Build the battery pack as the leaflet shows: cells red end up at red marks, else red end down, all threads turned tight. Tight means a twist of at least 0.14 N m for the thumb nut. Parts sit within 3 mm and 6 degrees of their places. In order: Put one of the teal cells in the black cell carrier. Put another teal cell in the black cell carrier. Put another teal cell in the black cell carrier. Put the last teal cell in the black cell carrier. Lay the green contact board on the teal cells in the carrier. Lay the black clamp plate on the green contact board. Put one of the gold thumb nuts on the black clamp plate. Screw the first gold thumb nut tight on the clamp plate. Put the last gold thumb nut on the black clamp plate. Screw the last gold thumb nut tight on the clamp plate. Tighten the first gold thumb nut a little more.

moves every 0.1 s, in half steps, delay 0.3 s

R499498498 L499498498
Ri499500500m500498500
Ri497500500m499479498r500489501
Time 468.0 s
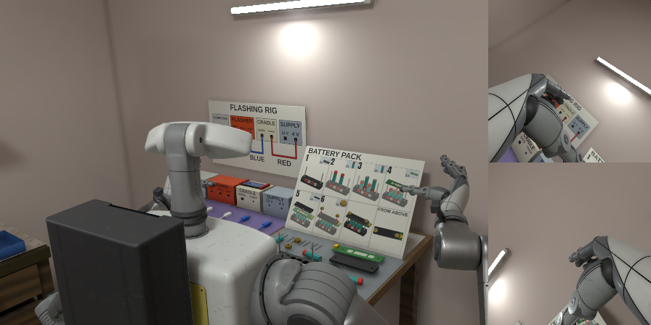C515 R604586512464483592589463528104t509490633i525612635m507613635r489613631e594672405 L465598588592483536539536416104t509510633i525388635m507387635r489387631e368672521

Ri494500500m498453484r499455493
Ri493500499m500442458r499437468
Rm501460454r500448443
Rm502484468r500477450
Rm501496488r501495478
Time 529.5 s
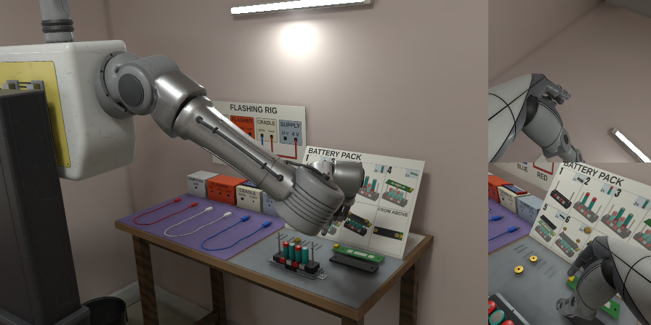C515 R555638561472595512545501590027t514521634i516581636m507547580r489543571e525576451 L394513656592483535539536416104t509510633i525388635m507387635r489387631e297587590

R539546513487514479500
R525536507491510487500
R512524503
hold
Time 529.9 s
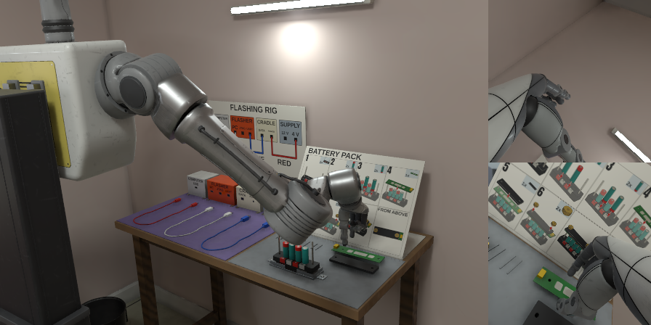C515 R571650565494600504559500581027t514521634i516581636m507547580r489543571e521586464 L394513656592483535539536416104t509510633i525388635m507387635r489387631e297587590

R499502498500500497500
hold
hold
R497510500
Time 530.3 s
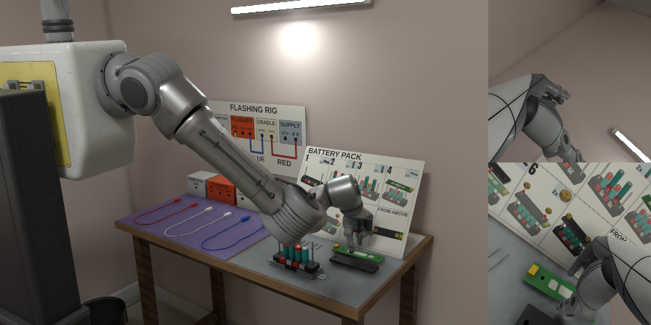C515 R575655567499600500563501578027t514521634i516581636m507547580r489543571e519589470 L394513656592483535539536416104t509510633i525388635m507387635r489387631e297587590

R497522500
R497528500
R499524498
R499514498
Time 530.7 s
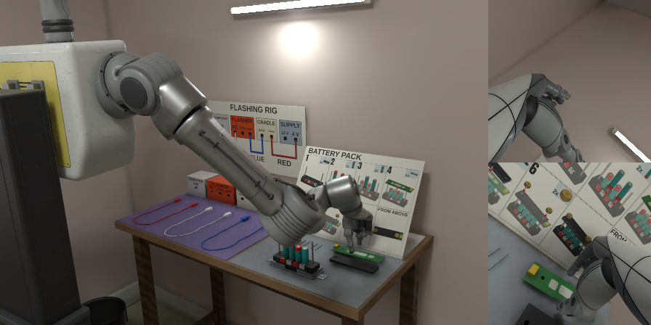C515 R575656567500600500563500578027t514521634i516581636m507547580r489543571e519590470 L394513656592483535539536416104t509510633i525388635m507387635r489387631e297587590

R497504500
hold
hold
Rt500502500i500498500
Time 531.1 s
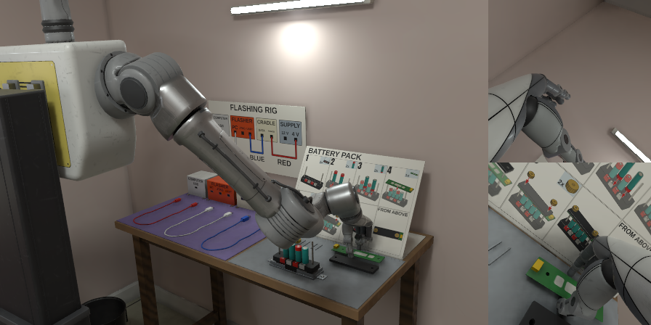C515 R575661567500600500563500578026t514521634i516580635m507547580r489543571e517591471 L394513656592483535539536416104t509510633i525388635m507387635r489387631e297587590

Rt501505500i500495500
hold
R498504497t501505500i500494500
Rt501505500i501493500
Rt500501500
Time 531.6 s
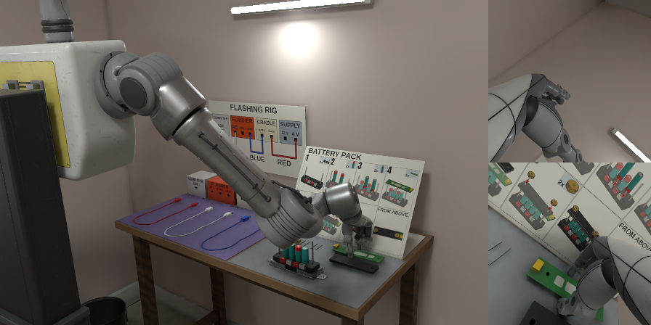C515 R575661567500600500563500578026t514522634i516580636m507547580r489543571e517592472 L394513656592483535539536416104t509510633i525388635m507387635r489387631e297587590

Rt500503499i501495499
Rt500504499i501493498m500500498r500500497
R496502495498498501500t501506499i501492498m500500496
R494490495498494501500i501492499r500500497
R491474494500486500500t500505499m500500497r500501497
R487460492500472500500
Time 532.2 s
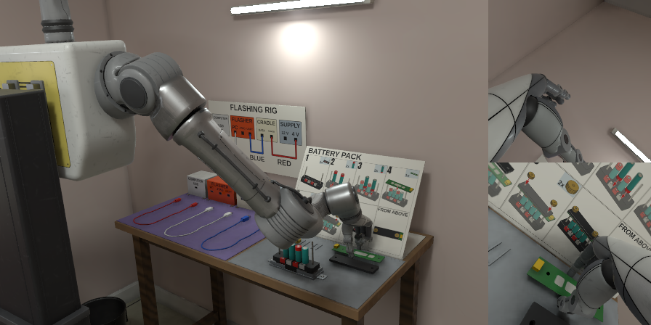C515 R575661567500600501563499578022t514525634i516578636m507547580r489543571e517592472 L394513656592483535539536416104t509510633i525388635m507387635r489387631e297587590

R482454489500460500500
R476452488500448500500
R472456486500442503500
R471458484500438503500i500495499m500500499r500500499
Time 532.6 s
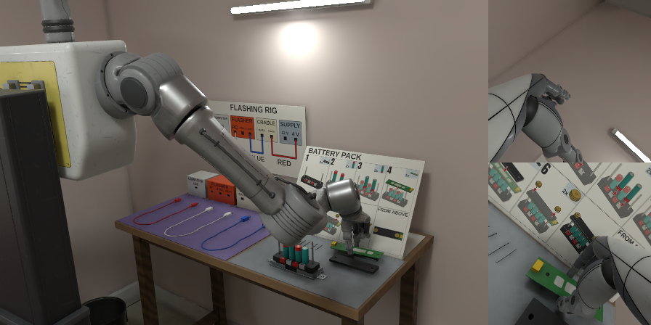C515 R573657566501600500554500584022t514525634i516577636m507547575r489544567e521588468 L394513656592483535539536416104t509510633i525388635m507387635r489387631e297587590

R471460484500438503500
R469462485500438503500
R469466485500438503500e529452513
R469468485500438503500
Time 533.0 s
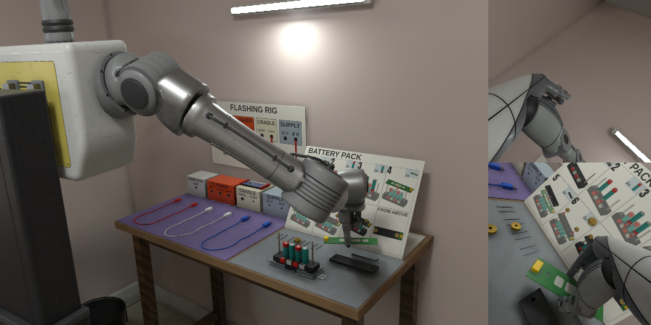C515 R568648564501600500517500599022t514524634i516577636m507547575r489544566e532572461 L394513656592483535539536416104t509510633i525388635m507387635r489387631e297587590

R469468485500438503500
R471468487500438503500
R471472487498438504500
R469474488498438504500
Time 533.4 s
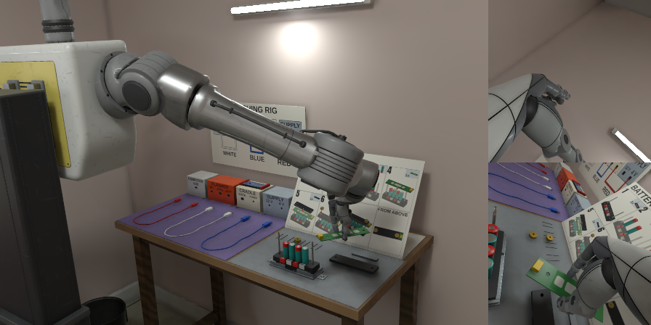C515 R562642561501600500472500596022t514525634i516577636m507547574r489544565e538560462 L394513656592483535539536416104t509510633i525388635m507387635r489387631e297587590

R469476488498438504500
R469476485498438501500
R469476485498438501500
R469480485498438501500
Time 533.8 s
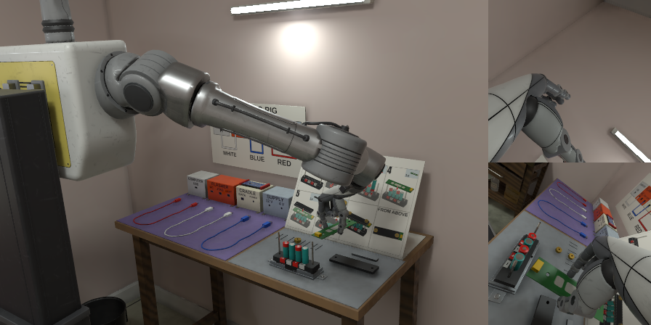C515 R556636558500600501434500575022t514525634i516577636m507547574r489544565e541558466 L394513656592483535539536416104t509510633i525388635m507387635r489387631e297587590

R471480487498438501500
R471482487498438501500
R469484485497438502500
R471486487497438502500e505492541
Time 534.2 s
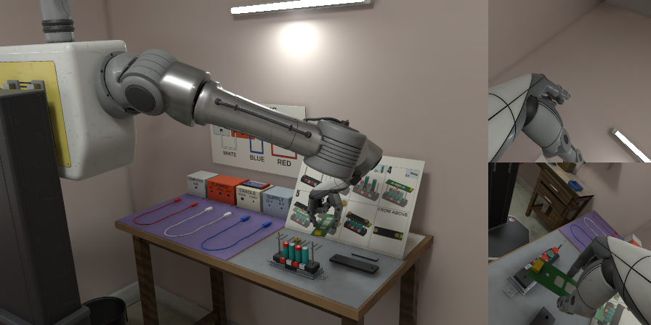C515 R550632555500600501408500539022t514525634i516577636m507547574r489544565e542557472 L394513656592483535539536416104t509510633i525388635m507387635r489387631e297587590

R469488488497438500500
R469490488497438500500
R469494485498438501500
R469498485498438501500
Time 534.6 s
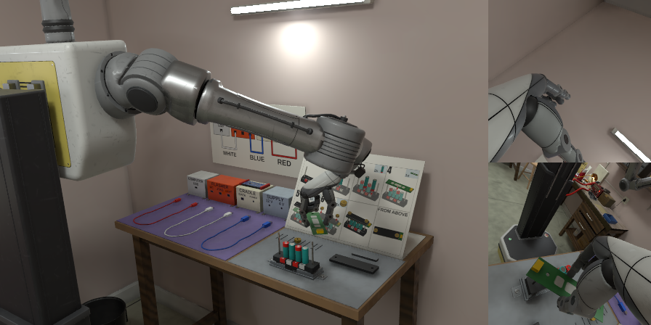C515 R544629553499600500400499495022t514525634i516577636m507547574r489544565e543555479 L394513656592483535539536416104t509510633i525388635m507387635r489387631e297587590

R469504485497440500500
R473516487499446498500e502492530
R477524489500454500500e504490529
R484528492498468501500e498502521
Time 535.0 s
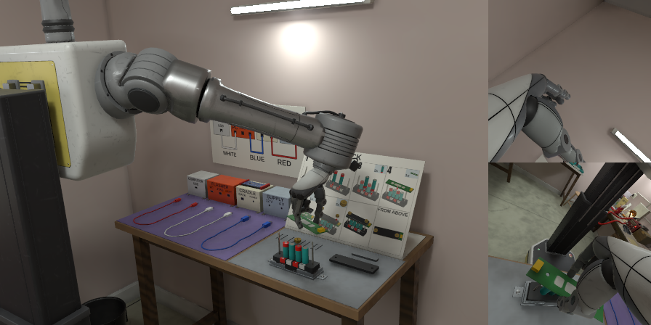C515 R538628550499600500412499452022t514525634i516577636m507547574r489544565e543555484 L394513656592483535539536416104t509510633i525388635m507387635r489387631e297587590

R491528494498484501500
R495518496500494500500
hold
R499498498
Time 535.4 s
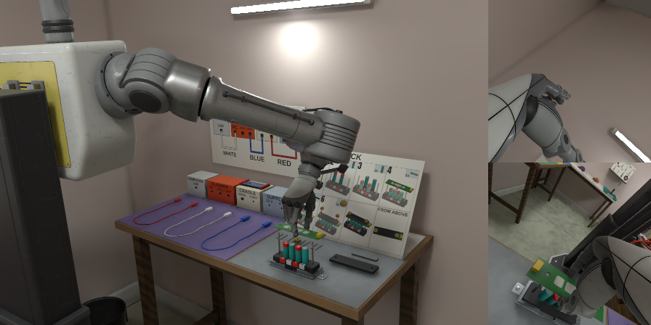C515 R533633548500600499433499426022t514525634i516577636m507547574r489544565e543555489 L394513656592483535539536416104t509510633i525388635m507387635r489387631e297587590

hold
hold
R498504501502500499500
R497508502502500496500
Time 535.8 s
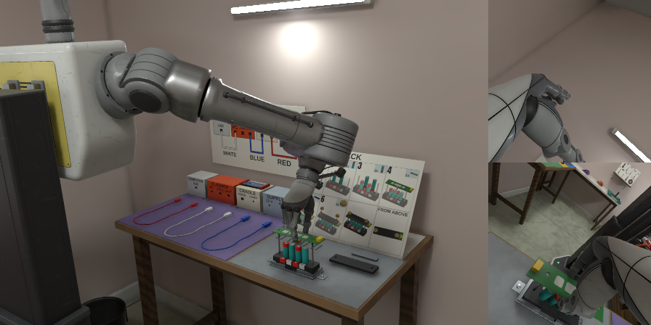C515 R533636548500600499435499424022t514525634i516577636m507547574r489544565e543556489 L394513656592483535539536416104t509510633i525388635m507387635r489387631e297587590

R496512501
R499512498
R500516497
R499520498
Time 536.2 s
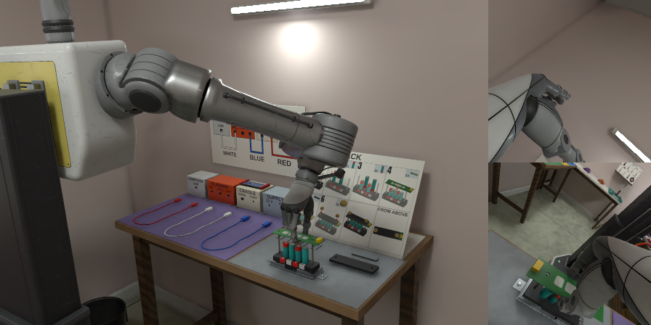C515 R532637548501600500435501424022t514525634i516577636m507547574r489544565e543557489 L394513656592483535539536416104t509510633i525388635m507387635r489387631e297587590

R499522498
R499520498
R499512498
hold
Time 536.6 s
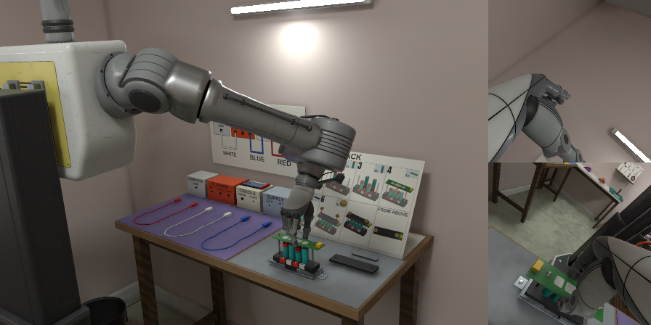C515 R532641548501600500435501424022t514525634i516577636m507547574r489544565e542559490 L394513656592483535539536416104t509510633i525388635m507387635r489387631e297587590

hold
hold
Rt500503500i500497500
Rt500499500i500499500
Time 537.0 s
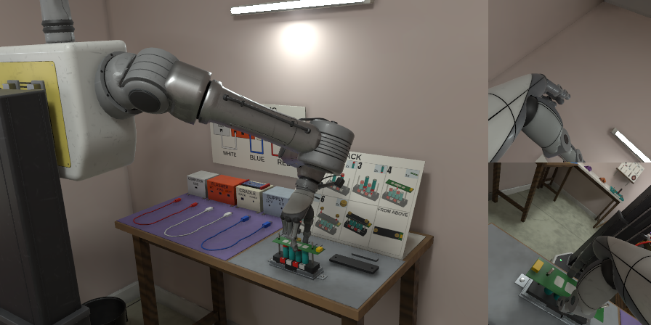C515 R532644548501600500435501424022t514525634i516577636m507547574r489544565e541560491 L394513656592483535539536416104t509510633i525388635m507387635r489387631e297587590

Ri500501500
hold
Rt500499500i500501500
Ri500501500
Rt499496500i500504500
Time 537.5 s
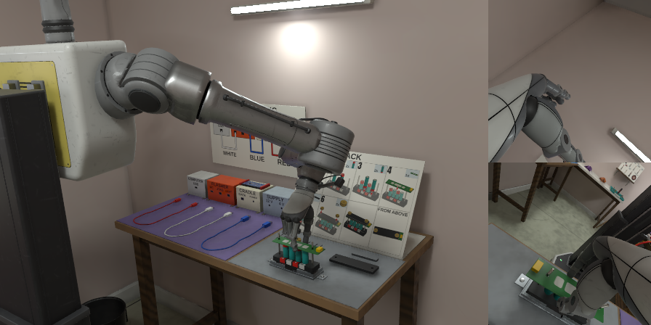C515 R532644548501600500435501424024t514523634i516577636m507547574r489544565e541560491 L394513656592483535539536416104t509510633i525388635m507387635r489387631e297587590

Ri500504500m500500501r500500501
Rm500500503r500499503
Rm500500505r500499504
Rr500499504
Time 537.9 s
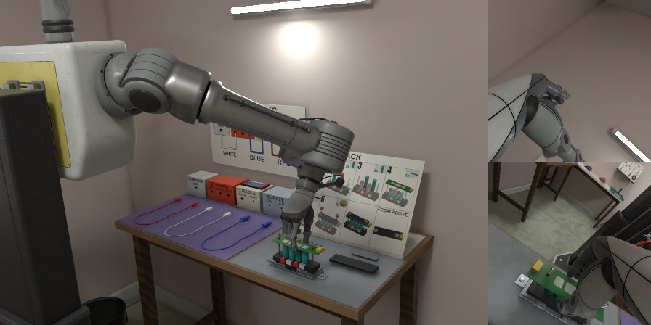C515 R532643548501600500435501424026t514522634i516580636m507547574r489544565e541560491 L394513656592483535539536416104t509510633i525388635m507387635r489387631e297587590

Rm499500503r500500503
hold
hold
R502492499501502502500
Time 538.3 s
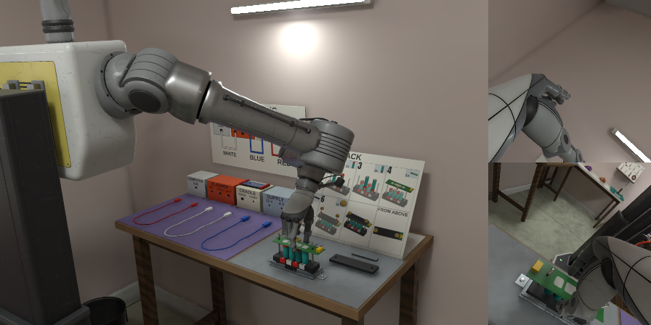C515 R532643548501600500435501424030t513519634i516582636m507547579r489543569e541560491 L394513656592483535539536416104t509510633i525388635m507387635r489387631e297587590

R503482498501508502500
R508476497504520502500
R512476496505532504500
R518480497506542505500
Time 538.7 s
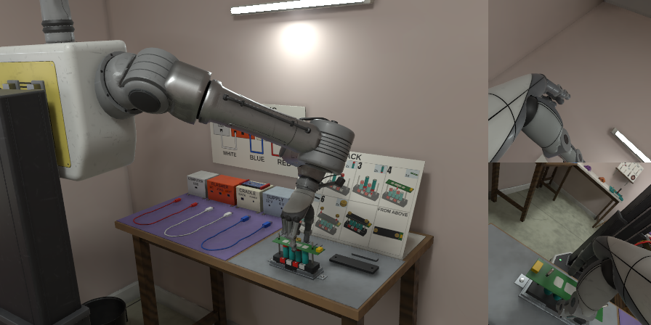C515 R533643549501600500434501425030t513519634i516583636m506547580r489543571e541560491 L394513656592483535539536416104t509510633i525388635m507387635r489387631e297587590

R520486497508550507500
R523490498509556506500
R525492497511558505500
R522494496511558505500
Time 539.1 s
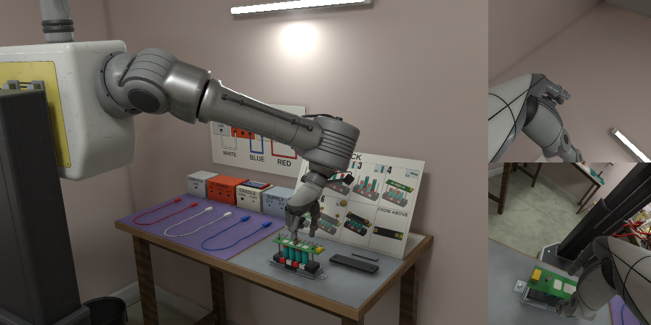C515 R536638549499600504417501444030t513519634i516583636m506547580r489543571e542557485 L394513656592483535539536416104t509510633i525388635m507387635r489387631e297587590

R522498496512558503500
R522500496513558501500e497490445
R520500497512556499500
R520502497512556499500
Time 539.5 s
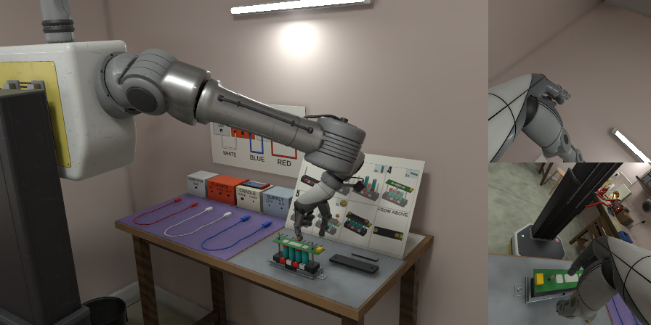C515 R541637549498599511401500483030t513519634i516583636m506547580r489543571e543556475 L394513656592483535539536416104t509510633i525388635m507387635r489387631e297587590

R520504497513558498500
R518504497512558496500
R518504497512558496500
R519506499511556495500
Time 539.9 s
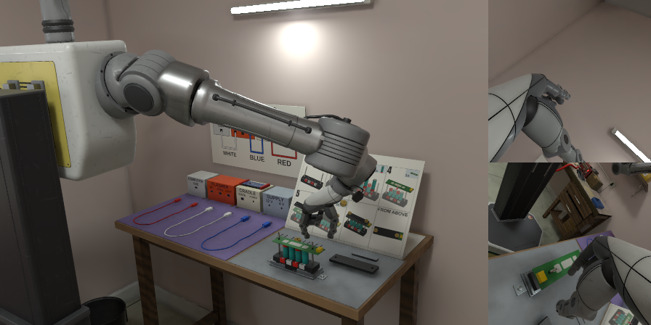C515 R546638549505598518403501525030t513519634i516583636m506547580r489543571e541554463 L394513656592483535539536416104t509510633i525388635m507387635r489387631e297587590

R519508499511558492500
R519508499510558490500
R517508500508558491500
R515508504508556491500
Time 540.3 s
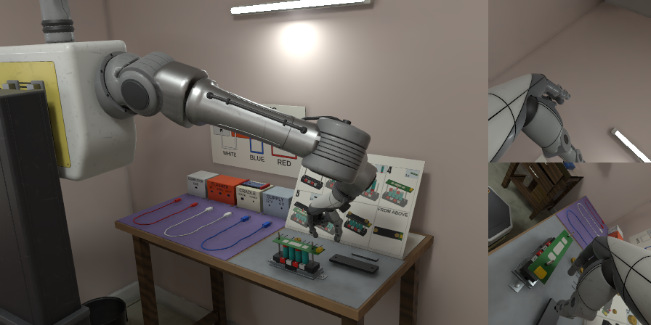C515 R551639549516597520422500562030t513519634i516583636m506547580r489543571e539553452 L394513656592483535539536416104t509510633i525388635m507387635r489387631e297587590

R514510505509556488500
R514510505508556487500
R517512503505558486500
R520514503504558485500e400638506
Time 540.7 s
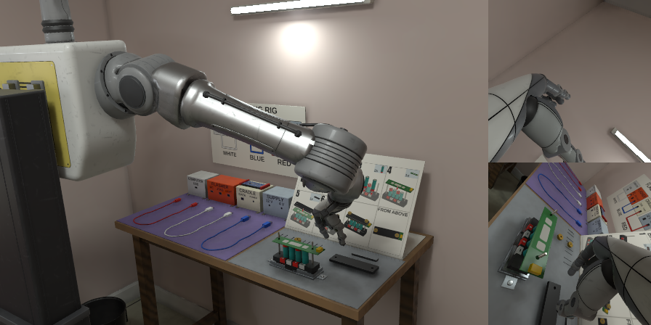C515 R556641549529595514454501589030t513519634i516583636m506547580r489543571e535554444 L394513656592483535539536416104t509510633i525388635m507387635r489387631e297587590

R520514503502558486500
R520516503501560487500
R521516505499560486500
R521520505497558485500
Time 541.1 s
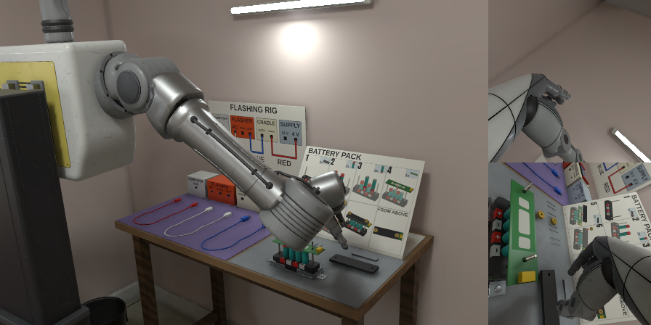C515 R561643549539592503493500600030t513519634i516583636m506547580r489543571e519578441 L394513656592483535539536416104t509510633i525388635m507387635r489387631e297587590

R522522506495558486500
R519524506495554486500
R516526505495548489500
R511526505494536492500
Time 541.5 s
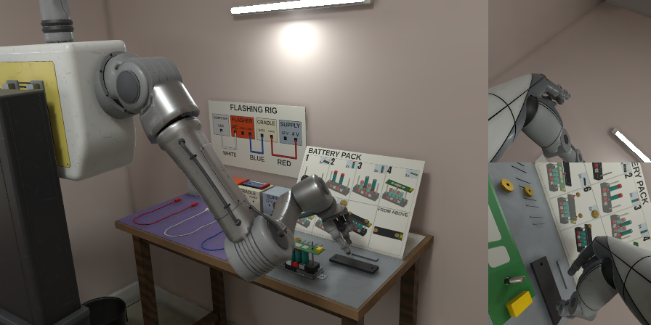C515 R566647549543589484535500594030t513519634i516583636m506547580r489543571e502598452 L394513656592483535539536416104t509510633i525388635m507387635r489387631e297587590

R508524504495524494500
R503518500496514495500
R500508500
hold
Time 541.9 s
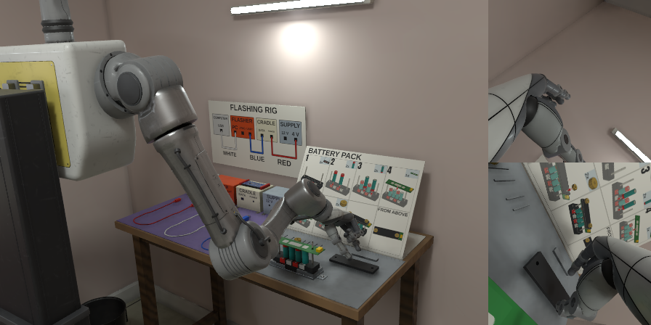C515 R569653549540586468562500578030t513519634i516583636m506547580r489543571e493607468 L394513656592483535539536415104t509510633i525388635m507387635r489387631e297587590

hold
hold
R499512498
R500522497
R500526497
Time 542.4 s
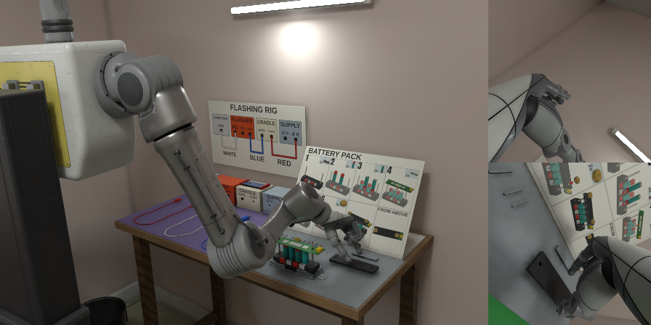C515 R570655550540585466565500576030t513519634i516583636m506547580r489543571e491609472 L394513656592483535539536416104t509510633i525388635m507387635r489387631e297587590

R499524498
R499516498502500499500
hold
hold
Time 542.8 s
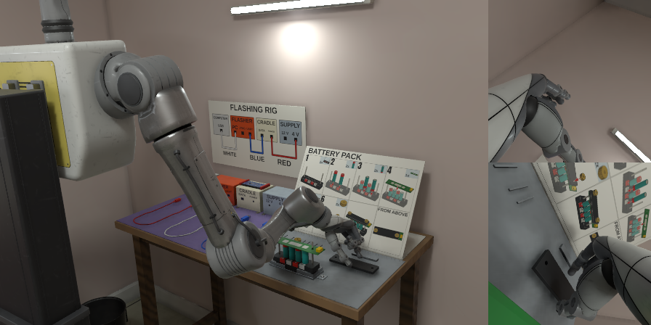C515 R570659549540585465565500576030t513519634i516583636m506547580r489543571e490609472 L394513656592483535539536416104t509510633i525388635m507387635r489387631e297587590

hold
hold
hold
R500498497
hold
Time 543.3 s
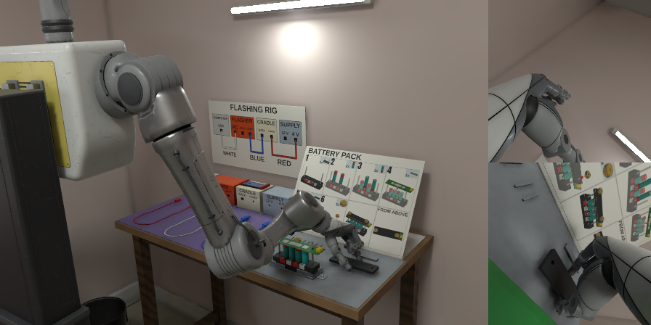C515 R570661549540585466565499576030t513519634i516583636m506547580r489543571e490609472 L394513656592483535539536416104t509510633i525388635m507387635r489387631e297587590

R500498497
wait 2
Rt501504500i501495500
Rt501505500i500493500
Rt501505500i500493500
Rt501505500i500493500
Rt500500499i500497499
Rt500506499i501492498m500500499r500500499
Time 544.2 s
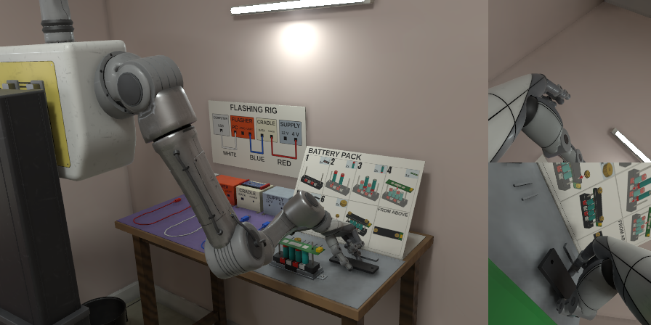C515 R570661549540585466565499576025t514522634i516579636m506547580r489543571e490609472 L394513656592483535539536416104t509510633i525388635m507387635r489387631e297587590

Rt501513497i502486496m500500496r500500497
Rt502517496i502484496
R499490498t501517496m500500497r500500497
R497476500t501516497m500500497r500500497
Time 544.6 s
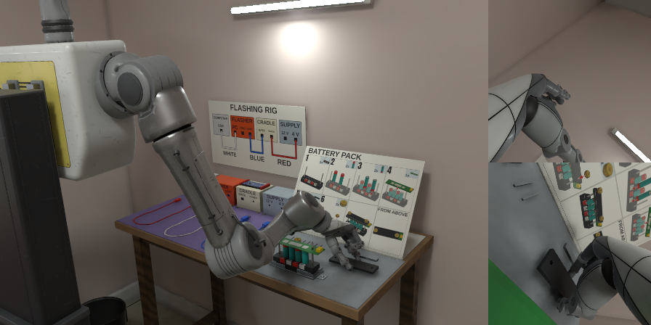C515 R570661549540585466565499576022t514523634i517575635m506547579r489543570e490609472 L394513656592483535539536416104t509510633i525388635m507387635r489387631e297587590

R492456499t501516497m500500497r500500497
R480436500t501516497m500500497r500500497
R463424500t501516496m500500497r500501497
R444418501t501516496m500500497r500501497
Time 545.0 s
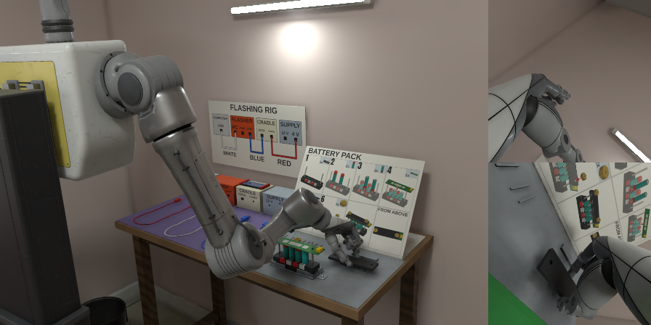C515 R569658549540585466565499576021t514524634i517575635m507547574r489544566e490609472 L394513656592483535539536416104t509510633i525388635m507387635r489387631e297587590

R428420503t501516496m500500497r500501497e484506495
R414430504t501515497m500501497r500501498
R406444504497500500500t501515497
R399456505t501516497r500502499
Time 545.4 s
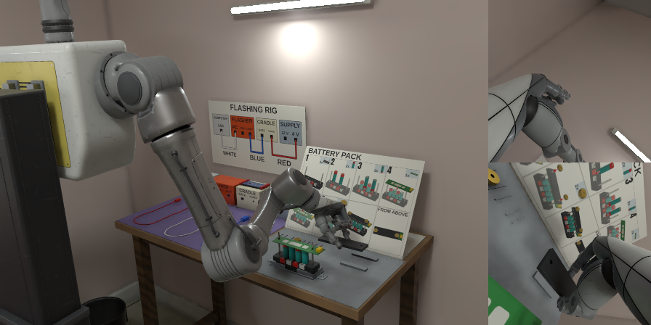C515 R560642550541585467565499576021t514524634i517575635m507547571r489545562e488609469 L394513656592483535539536416104t509510633i525388635m507387635r489387631e297587590

R401474503t501516497
R412496502t501516497
R434514501t501516496
R463524500t501516496
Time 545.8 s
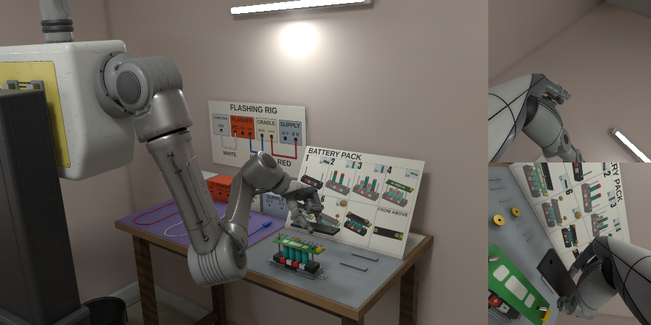C515 R541631551541585466565499576022t514524634i517575635m507548568r489546560e481612469 L394513656592483535539536416104t509510633i525388635m507387635r489387631e297587590

R486522501t501516496
Rt501515497
R500502497t501515497
Rt501516497
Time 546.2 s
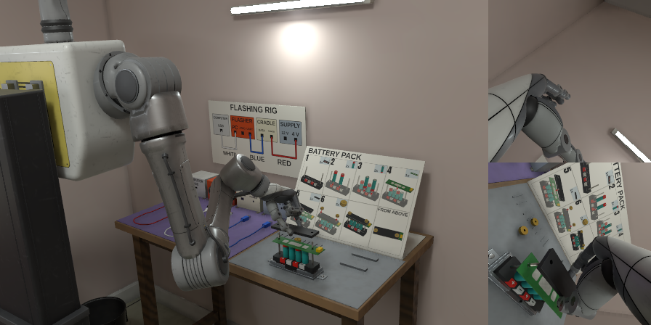C515 R529634552541584466565499576021t514524634i517575635m507548568r489547560e472614469 L393513656592483535539536416104t509510633i525388635m507387635r489387631e297587590

Rt501516497
R500500497501500502500t501516497
R502506496503500500500t501516496
R502508493506502501500t501516496e502498489
R502510493t501516496
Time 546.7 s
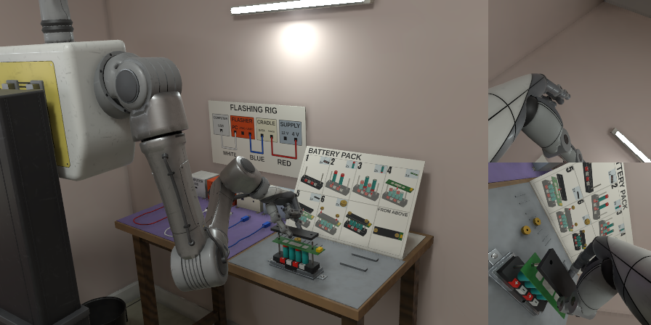C515 R529635552541585465565500576022t514524634i517575635m507548568r489547560e471614469 L394513656592483535539536416104t509510633i525388635m507387635r489387631e297587590

R502510496t501516497
R500510497t501516497
R499510498t501516497
R499510498t502516496
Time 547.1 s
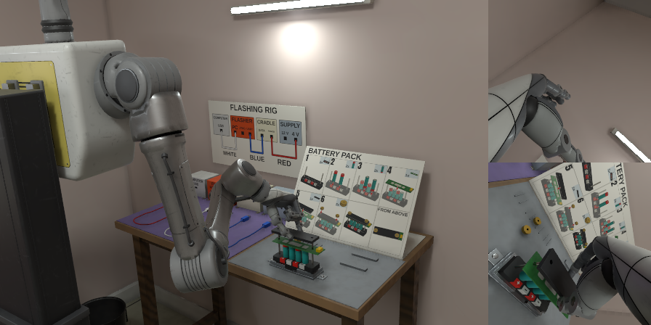C515 R529637551540586467566498575021t514524634i517575635m507548568r489547560e471614467 L394513656592483535539536416104t509510633i525388635m507387635r489387631e297587590

R500512497t502516496
R500512497t502516496
R500510497t502515497
R500510497t502515497
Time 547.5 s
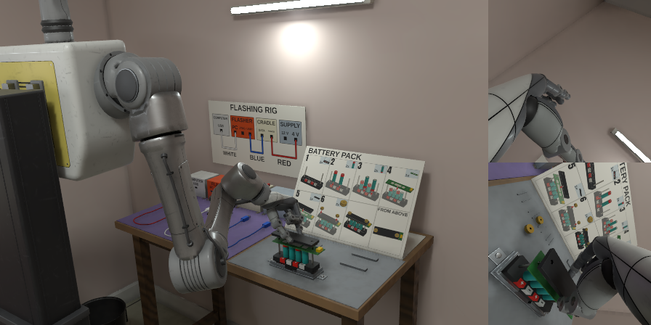C515 R529639551540586467566498575021t514524634i517575635m507548568r489547560e471614467 L394513656592483535539536416104t509510633i525388635m507387635r489387631e297587590

R499510498t502516497
R499510498t502516497
R500510497t502516497
R500508497
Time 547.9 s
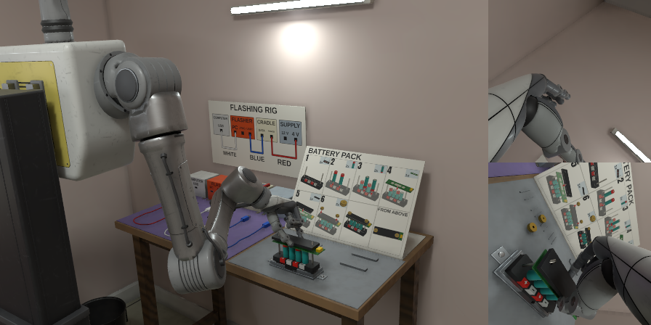C515 R529642551540586467566498575021t514524634i517575635m507548568r489547560e470614466 L394513656592483535539536416104t509510633i525388635m507387635r489387631e297587590

hold
hold
hold
R500500497
